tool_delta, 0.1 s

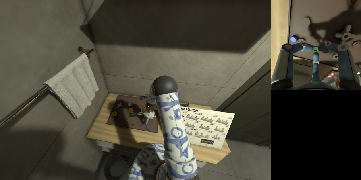R 113 793 416, -1 100 -1, 33 1 94, 16, tips 0 -16 132, 13 7 132, -14 8 132. Base. Camera 834, 0 71 71, 100 0 0

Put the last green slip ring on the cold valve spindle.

R469549477500500500486t500503499i496498498m504498498 B500500500
